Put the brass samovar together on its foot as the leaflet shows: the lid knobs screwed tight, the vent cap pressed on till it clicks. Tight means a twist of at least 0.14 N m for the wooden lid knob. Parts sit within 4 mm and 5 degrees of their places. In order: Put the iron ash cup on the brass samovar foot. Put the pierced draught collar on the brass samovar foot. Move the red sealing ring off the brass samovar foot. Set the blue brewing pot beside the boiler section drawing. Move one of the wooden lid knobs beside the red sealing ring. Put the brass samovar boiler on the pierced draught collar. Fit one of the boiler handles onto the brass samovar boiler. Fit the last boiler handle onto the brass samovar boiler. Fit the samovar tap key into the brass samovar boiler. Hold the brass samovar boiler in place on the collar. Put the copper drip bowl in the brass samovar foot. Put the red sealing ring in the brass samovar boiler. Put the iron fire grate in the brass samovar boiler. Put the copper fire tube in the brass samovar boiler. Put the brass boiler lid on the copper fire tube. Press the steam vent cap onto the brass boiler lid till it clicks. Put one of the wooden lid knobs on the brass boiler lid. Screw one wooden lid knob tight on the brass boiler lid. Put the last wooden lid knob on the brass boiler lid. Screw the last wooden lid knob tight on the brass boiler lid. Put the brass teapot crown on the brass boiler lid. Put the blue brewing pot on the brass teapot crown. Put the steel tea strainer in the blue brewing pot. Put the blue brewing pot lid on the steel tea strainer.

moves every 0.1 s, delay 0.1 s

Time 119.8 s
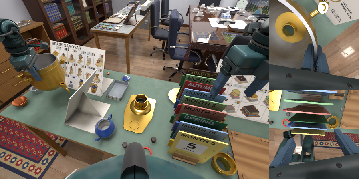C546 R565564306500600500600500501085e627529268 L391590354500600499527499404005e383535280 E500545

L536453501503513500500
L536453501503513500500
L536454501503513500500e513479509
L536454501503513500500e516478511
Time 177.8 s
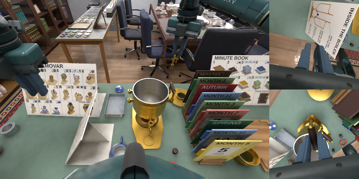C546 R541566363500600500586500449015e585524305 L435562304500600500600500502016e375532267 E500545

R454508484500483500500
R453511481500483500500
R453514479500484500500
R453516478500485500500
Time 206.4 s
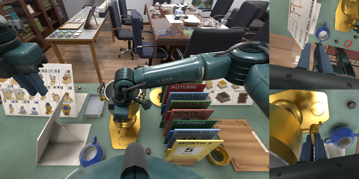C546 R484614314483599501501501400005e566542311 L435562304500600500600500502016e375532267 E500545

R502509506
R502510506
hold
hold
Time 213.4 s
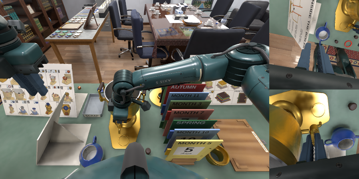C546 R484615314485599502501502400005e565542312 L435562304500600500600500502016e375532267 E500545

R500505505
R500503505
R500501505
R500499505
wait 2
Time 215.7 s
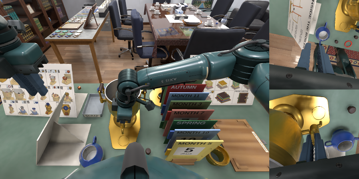C546 R488614314485599501501502400005e568541311 L435562304500600500600500502016e375532267 E500545

hold
R501501502501500500514
R501501502501500500513
hold
hold
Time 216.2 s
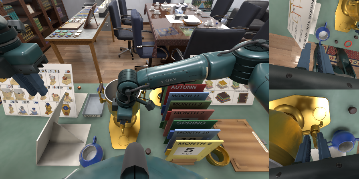C546 R488615314485599502501502400018e568540311 L435562304500600500600500502016e375532267 E500545

hold
hold
R499493501
R499486500
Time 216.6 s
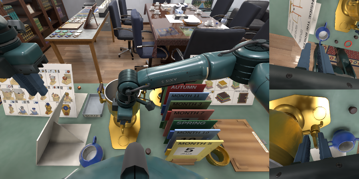C546 R488615314485599502501502400018e568540311 L435562304500600500600500502016e375532267 E500545

R500476500
R500469499500501500500
R500461500500504500500
R501458502500507499503
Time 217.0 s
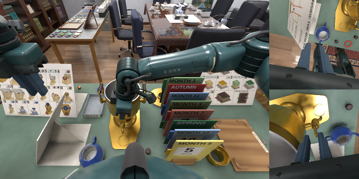C546 R488603314485599503500503400018e569535310 L435562304500600500600500502016e375532267 E500545

R504465512499511498500
R508477523498515497504
R511489531497518497500
R512497535498518497500
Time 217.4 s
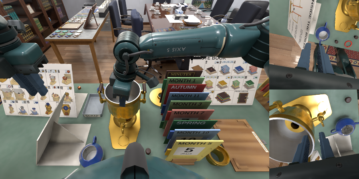C546 R490590321489599504482501402023e570528310 L435562304500600500600500502016e375532267 E500545

R512500536498518497500
R512500536498518497505
R512500536498519497500
R512500536498519497500
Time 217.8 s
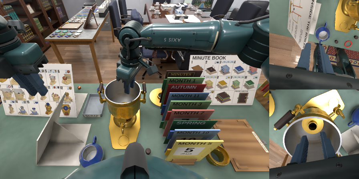C546 R495590337494600502456499410028e568528310 L435562304500600500600500502016e375532267 E500545

R512500536499518497500
R512500534499517497500
R509500526499513498500
R506500517499509498506
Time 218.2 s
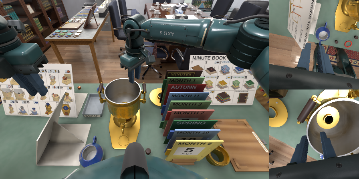C546 R500590352499600500434500425028e563529310 L435562304500600500600500502016e375532267 E500545

R503500509
hold
R500500500501500500497
hold
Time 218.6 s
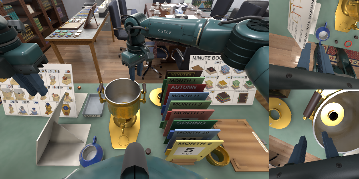C546 R501590355500600500430500429034e560530311 L435562304500600500600500502016e375532267 E500545

hold
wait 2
R500505501
R499511501
R498519502
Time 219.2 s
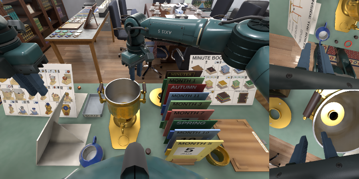C546 R501591355500600500430500429031e561530311 L435562304500600500600500502016e375532267 E500545

R498524502
R498527502
R499525502
R499521501
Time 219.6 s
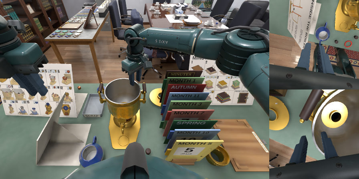C546 R500602356500600500430500429031e559537311 L435562304500600500600500502016e375532267 E500545

R500516501
R500512501
R500509500
R500505500
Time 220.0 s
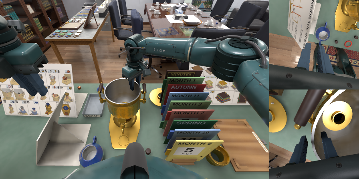C546 R500608356500600500430500429031e558539311 L435562304500600500600500502016e375532267 E500545

hold
hold
R500500500500500500469
hold
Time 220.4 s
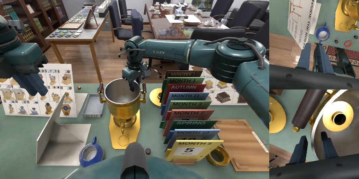C546 R500609356500600500430500429030e558540311 L435562304500600500600500502016e375532267 E500545

hold
hold
hold
hold
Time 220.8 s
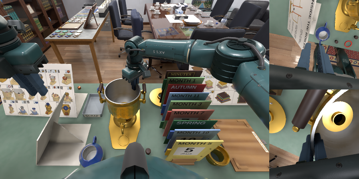C546 R500609356500600500430500428005e558540311 L435562304500600500600500502016e375532267 E500545

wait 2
R500498501
R500497501
R499497501500500500500
R498497501
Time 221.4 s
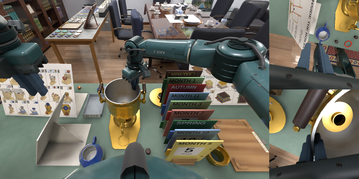C546 R500609356500600500431500428005e558540311 L435562304500600500600500502016e375532267 E500545

R498498500500500500500
R498500500
hold
hold
hold
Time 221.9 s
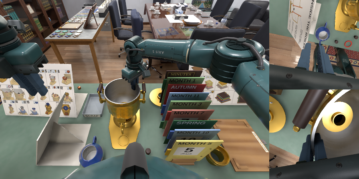C546 R499609356500600500431500428005e557540311 L435562304500600500600500502016e375532267 E500545

R499499500
R499497500
R498497499
hold
R499499499
R499500499
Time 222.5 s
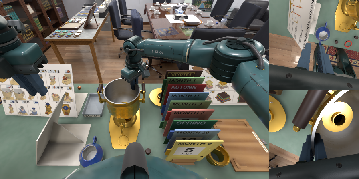C546 R499609356501600500431501428005e557540311 L435562304500600500600500502016e375532267 E500545

R499501499
hold
hold
R499500499500501501517
hold
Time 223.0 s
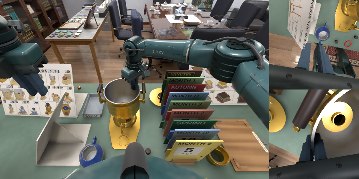C546 R499609356501600500431501428005e557540311 L435562304500600500600500502016e375532267 E500545

hold
R500501500499500500500
hold
hold
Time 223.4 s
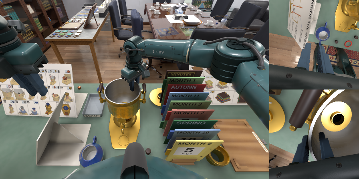C546 R499609356500600500431500428022e558540311 L435562304500600500600500502016e375532267 E500545

hold
R502500500
R503500501501501500478
R503500501
R501500501500501500500
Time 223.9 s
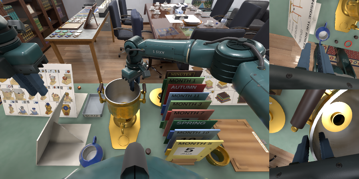C546 R499609356500600500430500428019e558540311 L435562304500600500600500502016e375532267 E500545

hold
R500500500
hold
hold
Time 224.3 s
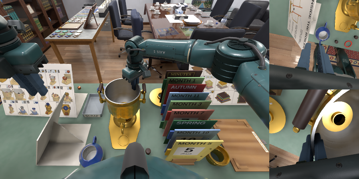C546 R500609356499600500430500429005e558540311 L435562304500600500600500502016e375532267 E500545

R500500500499500501500
R499500500498500502500
hold
R498500498
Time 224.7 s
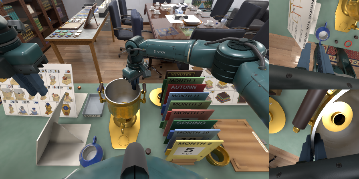C546 R500609356499600499430499429005e558540311 L435562304500600500600500502016e375532267 E500545

R497500498
R497500498
hold
R497500498498500502517
hold
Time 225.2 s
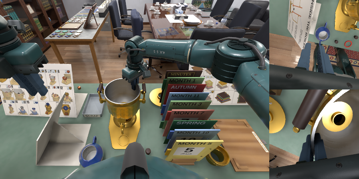C546 R499609356499600500430499429005e558540311 L435562304500600500600500502016e375532267 E500545

hold
hold
hold
hold
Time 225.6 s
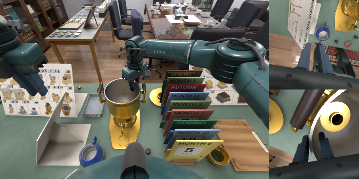C546 R499609355498600498430497429022e558540311 L435562304500600500600500502016e375532267 E500545

hold
R500500500500500500478
hold
hold
hold
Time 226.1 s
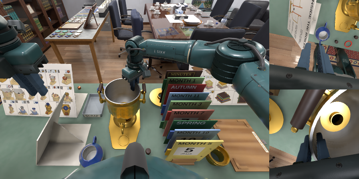C546 R499609356498600498430497429006e558540311 L435562304500600500600500502016e375532267 E500545

hold
hold
R498499499498500502500
R498500498497500503500
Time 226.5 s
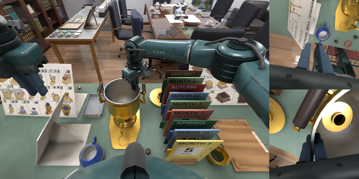C546 R499609356499600500430499429005e558540311 L435562304500600500600500502016e375532267 E500545

R497499498
hold
R497499498497500503517
hold
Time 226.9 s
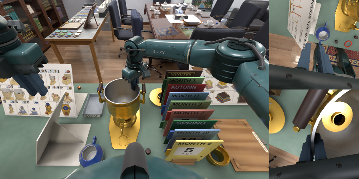C546 R499609356499600499430499429005e558540311 L435562304500600500600500502016e375532267 E500545

hold
hold
hold
hold
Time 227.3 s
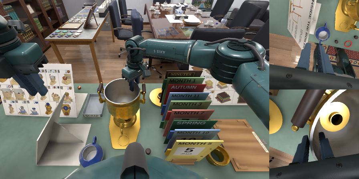C546 R498609355497600497430496429022e558541311 L435562304500600500600500502016e375532267 E500545

R500494500 L495504503501499500503
R500486500 L489509507502498501511
R500475499 L479516513505497501500
R501467498500499500500 L471523519507495501511
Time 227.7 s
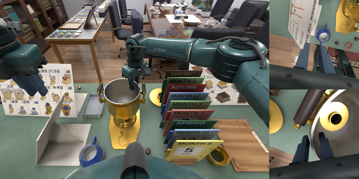C546 R498606355496600497430495429022e559539311 L433564305499600501600501503025e374533265 E500545

R505463496500495500500 L464528522508494502500
R510464492500489499500e513477497 L461531524509493503510
R515471489500485499500 L460531525509493503500
R517478487500483500500 L460531525509493502510
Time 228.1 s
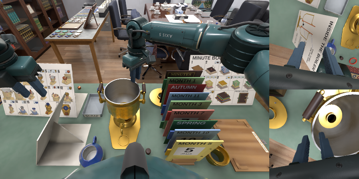C546 R502590353497600497438496422022e565529310 L417577315495599514599503513046e369539253 E500545

R517484487500482500500 L460531525509493502500
R517485487500481500500 L459531525509493503509
R518485487500481500500 L459531526510494503500
R518485486500482500500 L460531526510494502510
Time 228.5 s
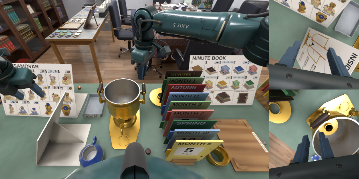C546 R508583348498600497458497409022e572527309 L401589324491597524597504522063e368541247 E500545

R517485487500482499500 L460530525510493502500
R517485487500482499500 L460531525509493502510
R517486487500482500500 L460531525509493503500
R518486486500481500500 L460531525510493503510
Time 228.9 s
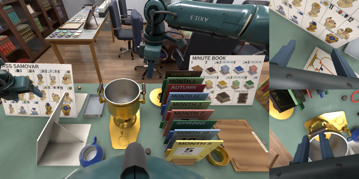C546 R516577343499600498484497401022e581524306 L384602334485592535595503532082e367543245 E500545

R518486487500481500500 L461530525510493502500
R518487487499482499500 L461530525509493502508
R517488487499482499500 L463528524509494502500
R517490486500482500500 L467525522508494502503e505507516
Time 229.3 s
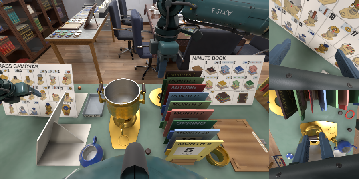C546 R524570336500600498515498401022e591522302 L365617346476586546590502543099e369548251 E500545

R518491486500482500500 L476518515506496501500
R518491487500482500500 L486510511505497501500
R518492487500482500500e518497488 L493506505
R518494486500482500500 L498502502
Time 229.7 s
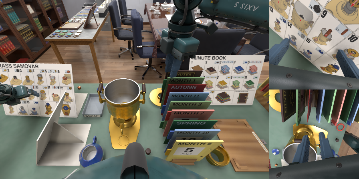C546 R532566331501600498541498409022e599521297 L356623351472581551588500548102e370549255 E500545

R518495486500481500500
R518495487500481500500
R518496487500482500500
R518497486500482500500
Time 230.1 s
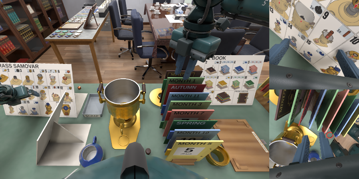C546 R539564326501600499562499422022e605521293 L355624351472581551588500548102e370549255 E500545

R518498486499482500500
R518499486499482500500
R518500487500482500500
R518500487500482500500
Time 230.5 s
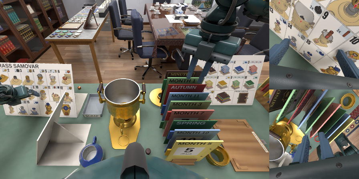C546 R547563320501600499581499441022e612524288 L355624351472581551588500548102e370549255 E500545

R518500486500482500500
R518500486500481500500e515503482
R518500486500481500500
R517500486500482500500
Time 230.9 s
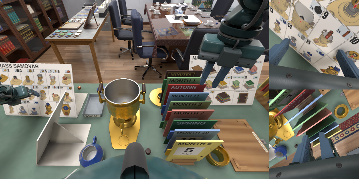C546 R554563314501600500594499466022e619526281 L355624351472581551588500548102e370549255 E500545

R517500487500482500500
R518500487500483500500
R515500489500486500500
R510500493499490500500
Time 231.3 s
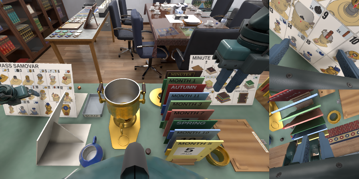C546 R562563308500600501600500492022e625528273 L355623351472581551588500548102e370549255 E500545

R504500497499494500500
R501500499
hold
hold
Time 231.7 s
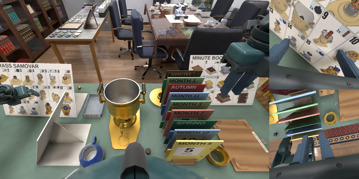C546 R565563306500600500600500502022e626529270 L355623351472581551588500548102e370549255 E500545

B500501501
B496503510
B490507526
B484512544
B480516557
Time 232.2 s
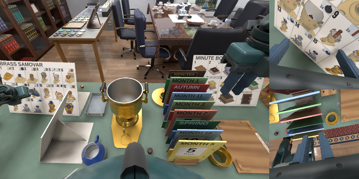C546 R565563306500600500600500502022e626529269 L355623351472581551588501548102e370549254 E500545

B477518563
B477517563
B479515555
B485511542
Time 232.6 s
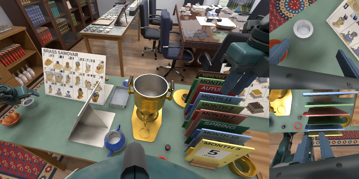C546 R565563306500600500600500502022e625529271 L355624351472581551588500548102e369549251 E500545

B491507525
hold
hold
hold
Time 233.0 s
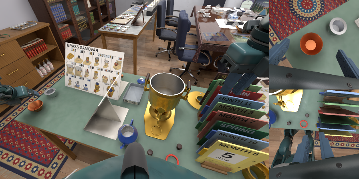C546 R565563306500600500600500502022e627529270 L355624351472581551588500548102e370549255 E500545

hold
hold
L499506499
L500512499
